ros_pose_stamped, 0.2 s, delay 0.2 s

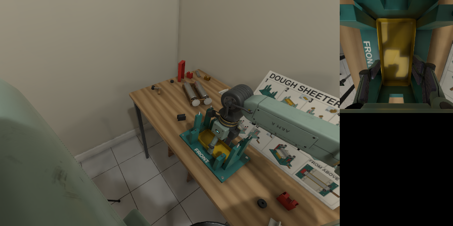R 609 127 840, 0 0 -100, 96 -27 0, 76. Base. Head 41 44. Camera 218 54 1352, 55 47 -69, 65 -76 0
pose: {position: {x: 0.6093, y: 0.1271, z: 0.8400}, orientation: {x: 0.797, y: 0.604, z: 0.000, w: 0.001}}
gripper: {position: 0.0761}
base: {forward: 0.0000, left: 0.0000, turn_left: 0.000}
head: {pan: 0.711, tilt: 0.760}

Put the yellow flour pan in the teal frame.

pose: {position: {x: 0.6093, y: 0.1271, z: 0.8380}, orientation: {x: 0.797, y: 0.604, z: 0.000, w: 0.006}}
gripper: {position: 0.0891}
base: {forward: -0.0001, left: -0.0001, turn_left: 0.000}
